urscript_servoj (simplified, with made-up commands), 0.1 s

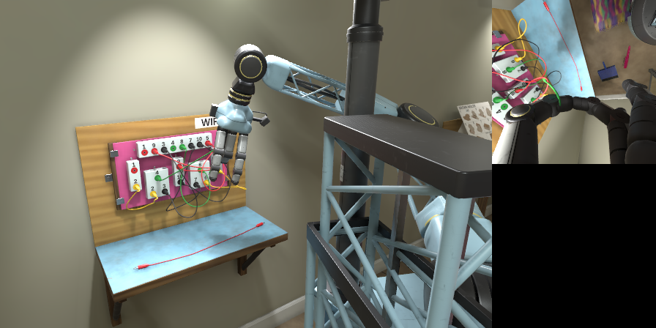R joints -67 71 118 102 -76 94 -97, -302 549 1083, -27 22 -94, 3 -97 -24, 0, tips 0 -12 157, 30 94 176, 0 5 159, -30 95 176. Torso joints 334. Base. Camera -368 -366 1342, 14 95 -29, 99 -15 -1
servoj([-1.1643, 1.2317, 2.0582, 1.7880, -1.3222, 1.6393, -1.6923])
rq_move(255)
set_thumb([0.000, -0.012, 0.157])
set_index([0.030, 0.094, 0.176])
set_middle([0.000, 0.005, 0.159])
set_ring([-0.030, 0.095, 0.176])
set_torso([0.334])
set_base([0.000, 0.000, 0.0000])

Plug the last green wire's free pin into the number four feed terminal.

servoj([-1.1967, 1.2098, 2.0379, 1.7866, -1.3393, 1.6228, -1.6156])
set_thumb([0.000, 0.002, 0.149])
set_index([0.030, 0.095, 0.176])
set_middle([0.000, -0.017, 0.143])
set_ring([-0.030, 0.095, 0.177])
set_torso([0.335])
set_base([0.000, 0.000, 0.0002])
